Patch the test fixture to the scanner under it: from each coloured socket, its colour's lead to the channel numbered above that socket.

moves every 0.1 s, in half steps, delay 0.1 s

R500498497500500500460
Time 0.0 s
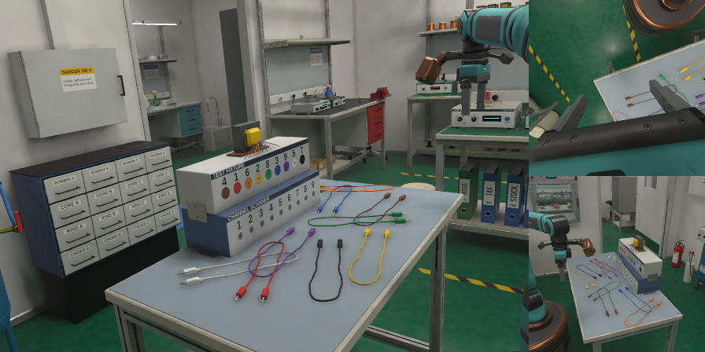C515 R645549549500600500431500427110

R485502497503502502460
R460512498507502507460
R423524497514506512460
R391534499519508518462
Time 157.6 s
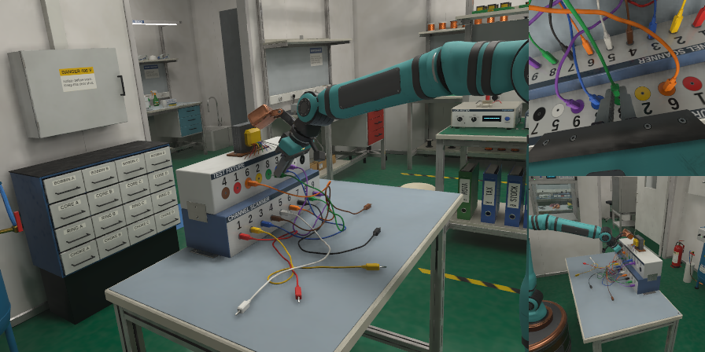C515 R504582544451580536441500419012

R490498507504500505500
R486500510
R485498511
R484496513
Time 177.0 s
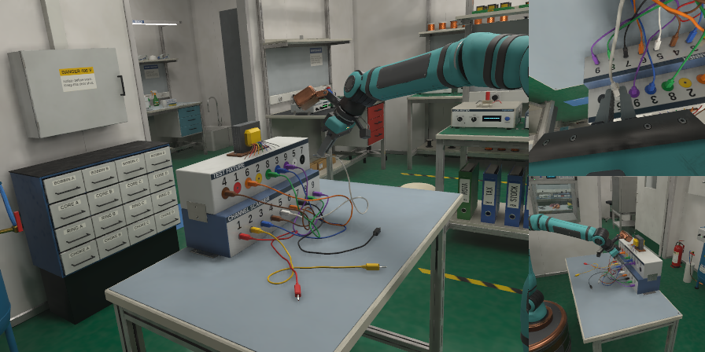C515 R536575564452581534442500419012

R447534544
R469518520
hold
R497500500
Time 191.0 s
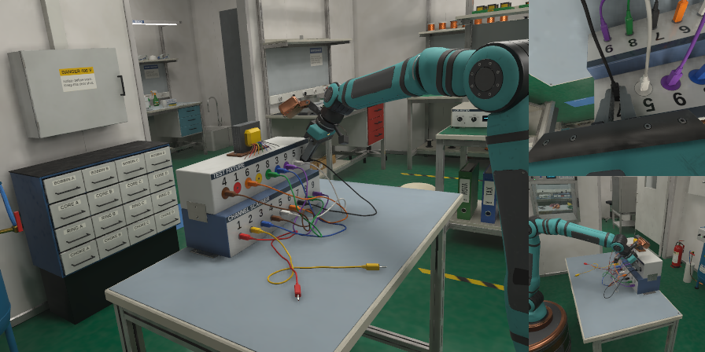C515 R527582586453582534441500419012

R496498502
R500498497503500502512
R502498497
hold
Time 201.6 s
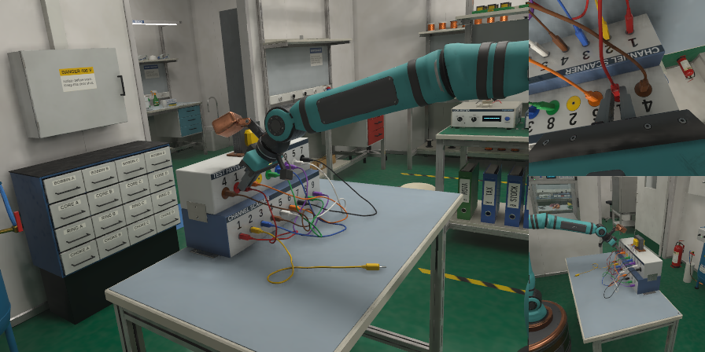C515 R479582518447575539441500419012

R485498511
hold
hold
hold
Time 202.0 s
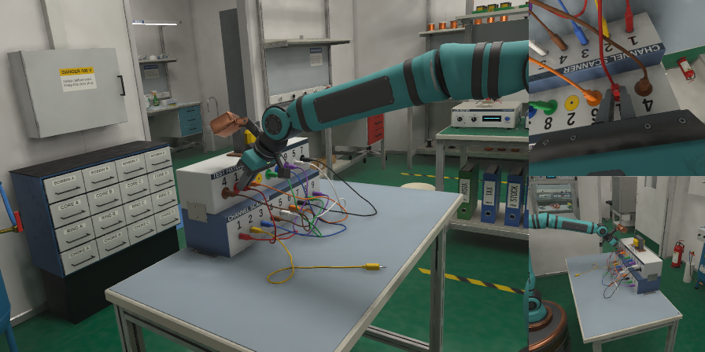C515 R478582518447576538441500419012

hold
hold
R497498500
R501498498503500502512
R504498498
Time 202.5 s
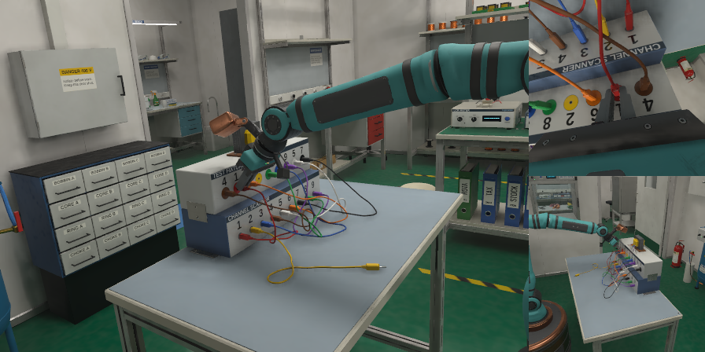C515 R478582519447576539441500419012

hold
hold
R505492496
R511474491499502502500
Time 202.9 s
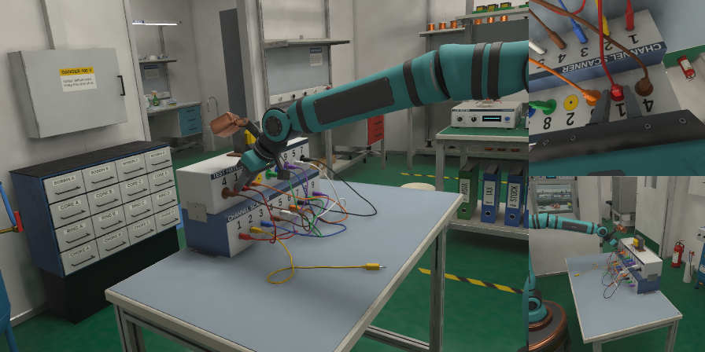C515 R478582519447575540441500419024

R523452482500506500500
R549444466498524499500
R569452451498544496500
R582478443495564497500
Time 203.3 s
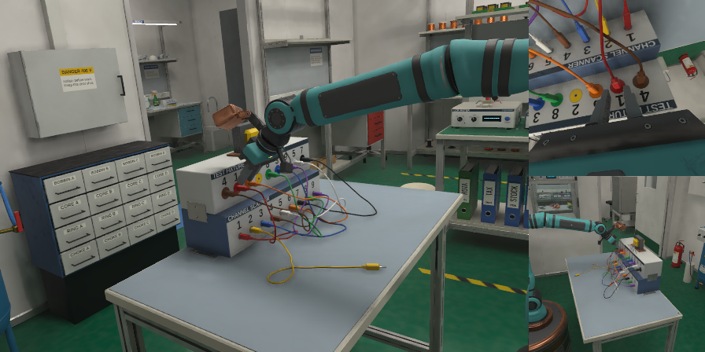C515 R482576516449575542437500422024

R584500444495574497500
R585518445493582495500
R588526445493586495500
R590526441493588495500
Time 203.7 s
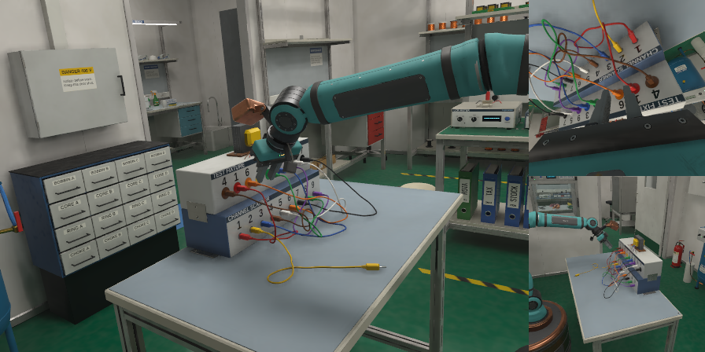C515 R496575506471578556411499455024

R592526440492590497500
R590526439490590497500
R590528439490590497500
R590530439490590500500
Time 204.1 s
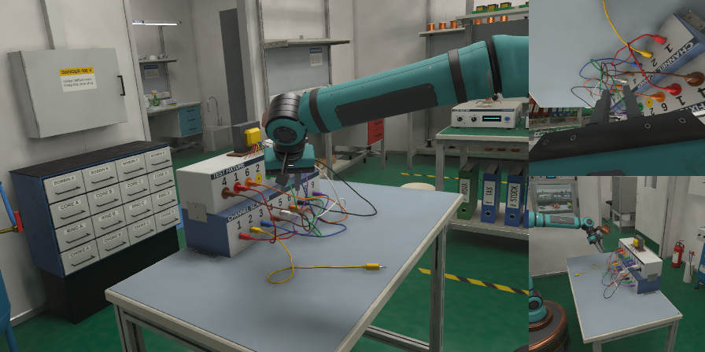C515 R512579496504581559400498508024

R589534436490590500500
R589538436490590503500
R589544436490590503500
R589552436490590503500
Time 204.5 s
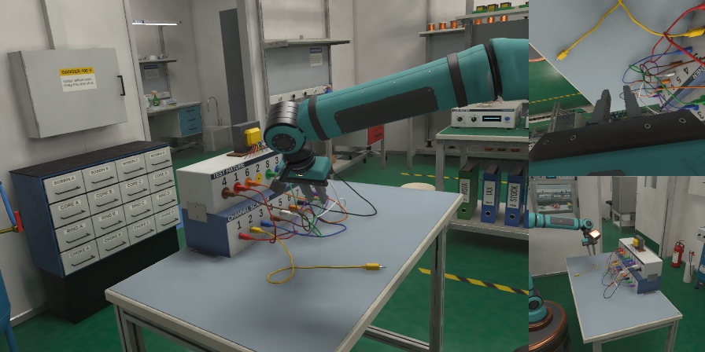C515 R528585485531584545419498559024

R589558436492590504500
R583566438494586505500
R576572444495578507500
R557572457495560504500
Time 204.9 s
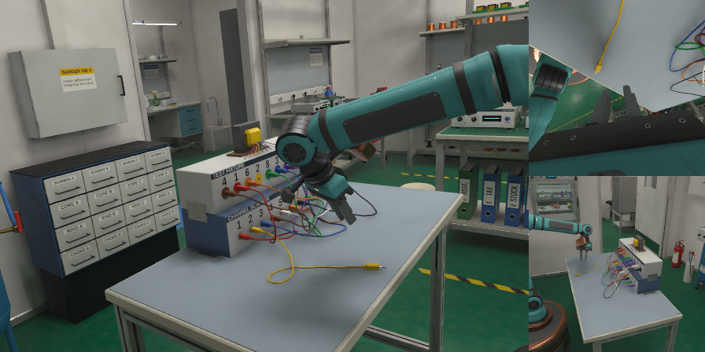C515 R541594475545587523456499590024

R538564471495540504500
R519544484496520502500
hold
hold
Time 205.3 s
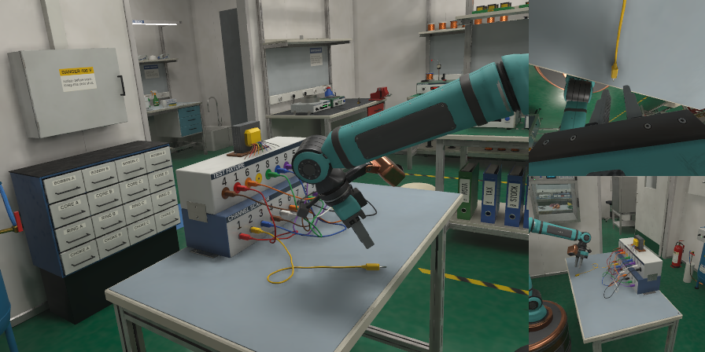C515 R551607468547588505490500600024

hold
hold
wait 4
R509512501501512488500
R513528502502520480500
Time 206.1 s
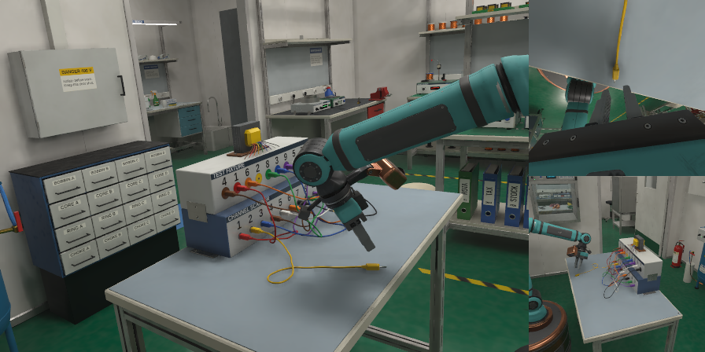C515 R551608468547588504491500600024

R514546505502524477500
R512554501501518481500
R508550499501510488500
R506540499
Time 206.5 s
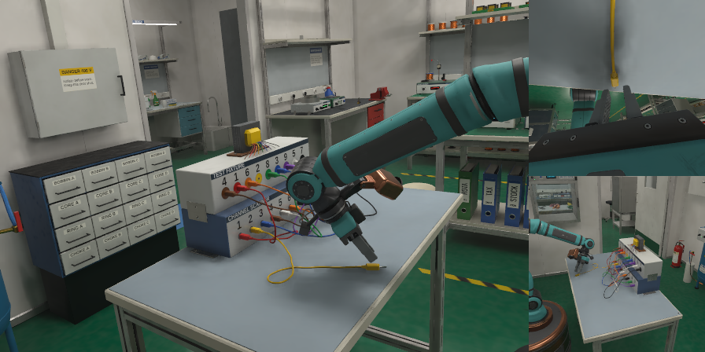C515 R553615468557582498503500600024

R503522500
hold
hold
R500498500500500500476
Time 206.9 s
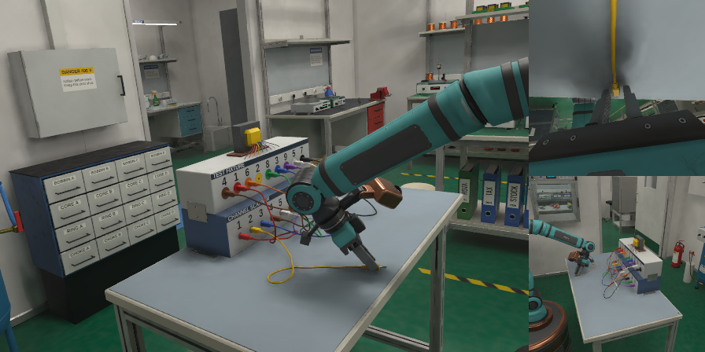C515 R554620468559581498505499600024

hold
hold
hold
hold
hold
